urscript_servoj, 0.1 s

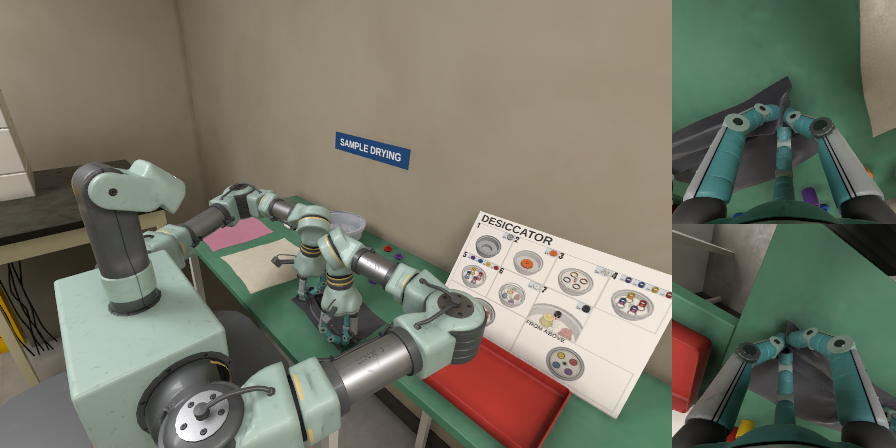R joints 96 19 -88 114 -125 124 142, 401 -63 25, -1 -14 -99, 0 99 -14, 4, tips 0 -1 147, 11 8 142, -11 9 148. L joints 96 30 -88 113 -128 125 130, 435 133 27, 0 14 -99, 0 99 14, 4, tips 0 4 148, 11 -7 148, -11 -6 147. Torso joints 246. Base. Camera -9 -484 616, 60 67 -44, 76 -65 3
servoj([1.6800, 0.3365, -1.5325, 1.9937, -2.1836, 2.1600, 2.4796]) # right
rq_move(248) # right
set_thumb([0.000, -0.001, 0.147]) # right
set_index([0.011, 0.008, 0.142]) # right
set_middle([-0.011, 0.009, 0.148]) # right
servoj([1.6795, 0.5181, -1.5379, 1.9747, -2.2362, 2.1865, 2.2634]) # left
rq_move(248) # left
set_thumb([0.000, 0.004, 0.148]) # left
set_index([0.011, -0.007, 0.148]) # left
set_middle([-0.011, -0.006, 0.147]) # left
set_torso([0.246])
set_base([0.000, 0.000, 0.0000])

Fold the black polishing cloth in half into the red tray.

servoj([1.6755, 0.3361, -1.5390, 1.9840, -2.1900, 2.1541, 2.4731]) # right
rq_move(247) # right
set_thumb([0.000, 0.012, 0.139]) # right
set_index([0.010, 0.006, 0.141]) # right
set_middle([0.007, -0.004, 0.138]) # right
servoj([1.6726, 0.5144, -1.5447, 1.9597, -2.2442, 2.1771, 2.2570]) # left
rq_move(255) # left
set_thumb([0.000, -0.011, 0.140]) # left
set_index([-0.005, 0.003, 0.138]) # left
set_middle([0.005, 0.003, 0.138]) # left
set_base([0.000, 0.000, 0.0004])
